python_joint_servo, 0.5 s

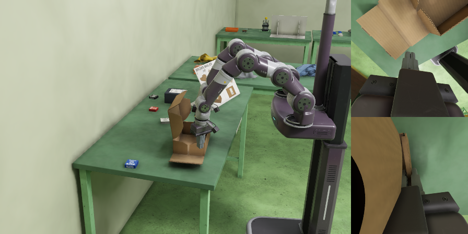R joints -6 60 -9 102 -7 13 15, 548 -147 63, 24 -1 -97, -4 -100 0, 13. L joints 6 42 13 90 15 34 -70, 508 201 112, 4 -14 -99, -79 -61 5, 0. Torso joints 733. Base. Camera 441 1928 965, 10 -92 -38, -99 -11 0
right.servo_j([-0.097, 1.050, -0.151, 1.780, -0.127, 0.223, 0.258])
right.gripper.move(0.013)
left.servo_j([0.099, 0.734, 0.233, 1.569, 0.262, 0.591, -1.230])
left.gripper.move(0.000)
torso.move(0.733)
base.move(0.000, 0.000, 0.000)

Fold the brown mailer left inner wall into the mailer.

right.servo_j([-0.097, 1.064, -0.149, 1.771, -0.123, 0.219, 0.253])
right.gripper.move(0.009)
left.servo_j([0.229, 0.760, 0.249, 1.548, 0.391, 0.544, -1.119])
left.gripper.move(0.005)
